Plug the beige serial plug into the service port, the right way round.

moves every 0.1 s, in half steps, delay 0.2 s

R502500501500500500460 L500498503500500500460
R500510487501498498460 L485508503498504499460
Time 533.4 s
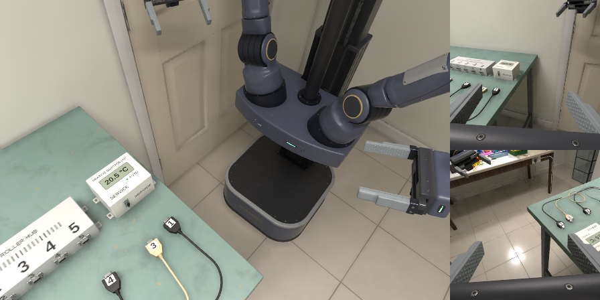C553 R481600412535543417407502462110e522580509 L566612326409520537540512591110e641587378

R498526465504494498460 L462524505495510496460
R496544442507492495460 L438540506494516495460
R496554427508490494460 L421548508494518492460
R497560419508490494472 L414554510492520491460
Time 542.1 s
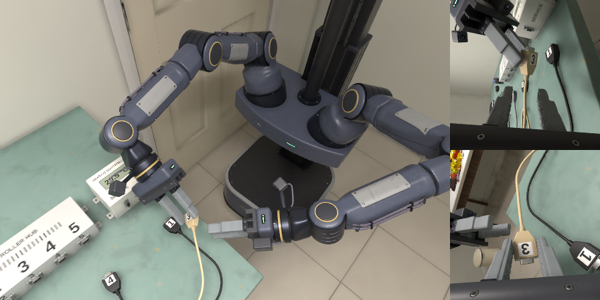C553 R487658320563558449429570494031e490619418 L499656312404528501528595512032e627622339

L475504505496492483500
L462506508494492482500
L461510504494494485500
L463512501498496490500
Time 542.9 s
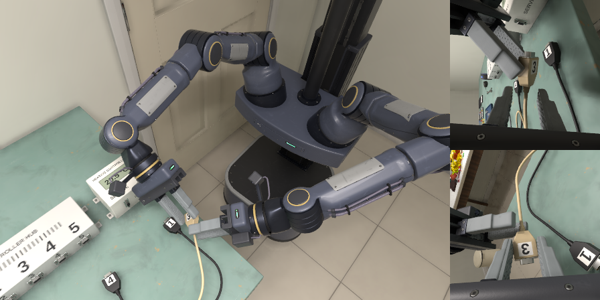C553 R487658320563558448429571494031e490619418 L489659312408540495539591511032e613612343

L500496503498500499468
hold
L500498503
hold
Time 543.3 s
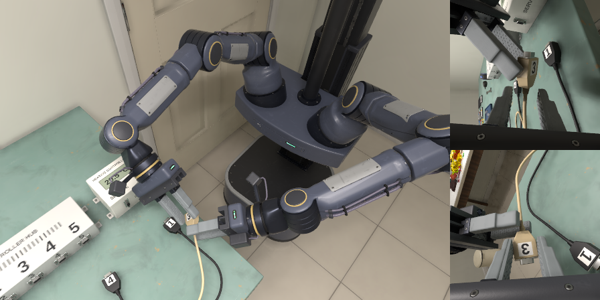C553 R488658320563558448429571494031e490619418 L489660312409540494539591511032e613612343

hold
hold
hold
hold
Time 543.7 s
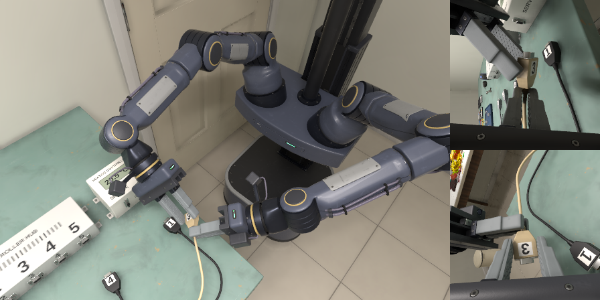C553 R487658320563558448429571494031e490619418 L489660312409540494539591511007e613612343

hold
hold
R502498504500500500517
hold
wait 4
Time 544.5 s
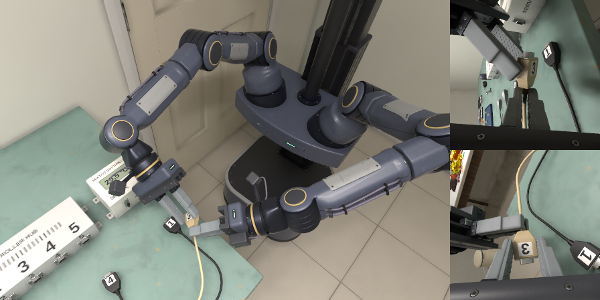C553 R488658320563558448430571494033e490618418 L489660312409540494540591510007e613612343

R491490511
R475476524
R468466549
R472464575
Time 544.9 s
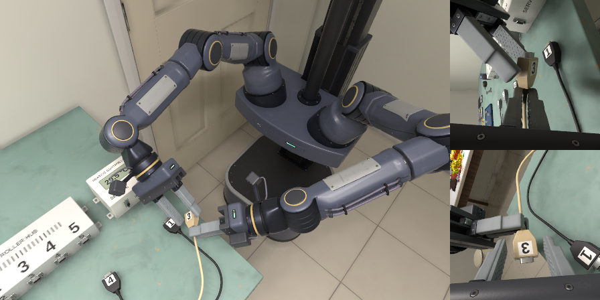C553 R488658320563558449430571494048e490618419 L489660312409540494539591511007e613612343

R481470596e500422570 L496500505501498498500
R486474605e504424576 L488504505504494493500
R492478607 L479508506509488486500
R492480610 L472510508511482480500
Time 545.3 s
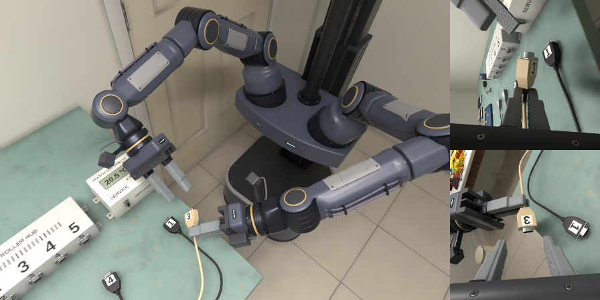C553 R481651334563558448430571494048e488607429 L488660313409541494540591511007e612612343

R492482605 L468510507512476476500
R493482593 L467512509512476473500
R495486579 L465512508514476473500
R496486564 L467512509514476473500
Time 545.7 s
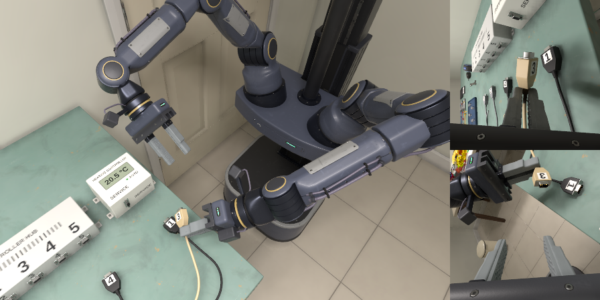C553 R480647356563558448429571494048e490593447 L483663314416553488549584523007e599602351

R497492544 L467512509512474473500
R499496523 L468512510512474473500
L468514510514476473500
L470514509514476473500
